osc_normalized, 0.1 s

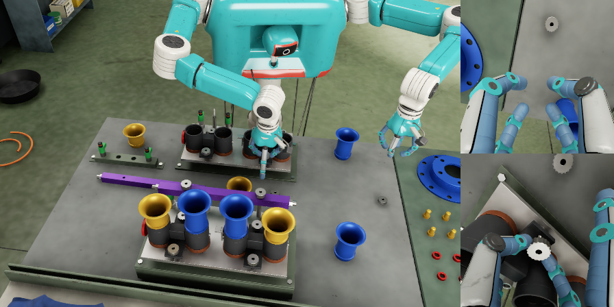R 458 -58 95, -16 4 -99, -19 -98 -1, 20, tips 0 -17 122, 82 0 119, 0 16 122, -75 0 122. L 502 297 147, -1 0 -100, 78 -63 -1, 34, tips 0 24 123, 25 0 123, 0 -24 123, -24 0 123. Base. Camera 1316 -194 916, -72 3 -69, 3 100 0

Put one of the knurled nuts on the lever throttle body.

[0.000, 0.001, -0.015, 0.000, 0.000, 0.000, 0.92, 0.000, 0.000, 0.000, 0.000, 0.000, 0.000, 0.000, 0.000, 0.000, 0.000, 0.000, 0.000, 0.000, 0.000, 0.000, 0.000, 0.000, 0.000, 0.45, 0.000, 0.000, 0.000, 0.000, 0.000, 0.000, 0.000, 0.000, 0.000, 0.000, 0.000, 0.000, 0.000, 0.000, 0.000]
